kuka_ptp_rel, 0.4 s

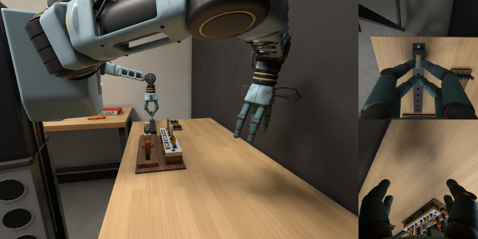R joints 108 54 -112 89 -72 82 7, 507 -277 151, -6 12 -99, -91 -41 0, 110, tips 19 -63 131, 19 63 131, -19 63 131, -19 -63 131. L joints 105 82 -118 97 -90 76 -2, 428 463 69, 0 0 -100, 96 -27 0, 6, tips 19 11 131, 19 -11 132, -19 -7 131, -19 5 131. Torso joints 672. Base. Camera 105 -625 309, 42 87 -25, 90 -43 -1

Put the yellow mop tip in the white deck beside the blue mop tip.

R: PTP_REL {A1 0.02, A2 0.04, A3 0.00, A4 0.05, A5 -0.01, A6 -0.01, A7 0.02}
R: GRIP(109.8)
L: PTP_REL {A1 1.40, A2 0.78, A3 1.38, A4 0.75, A5 0.13, A6 2.76, A7 -0.01}
L: GRIP(0.0)
L: SET_index({index_x 0.0, index_y 0.8, index_z -0.9})
L: SET_middle({middle_x 0.0, middle_y 1.4, middle_z -0.5})
L: SET_ring({ring_x 0.0, ring_y -1.4, ring_z -1.5})
